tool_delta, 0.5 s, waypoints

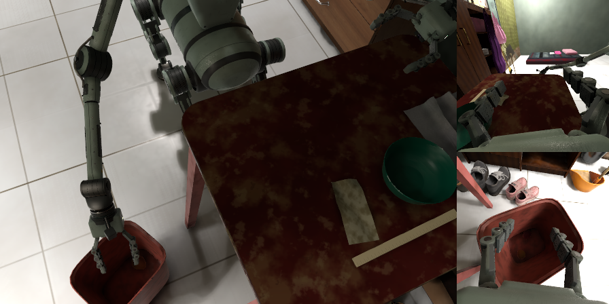R -269 1136 224, 18 74 -64, -96 0 -26, 80. L 388 649 609, -86 7 -51, -52 -16 84, 116. Camera 1489, 3 89 46, 100 -4 0

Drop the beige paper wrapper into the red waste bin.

R620403393513501486500
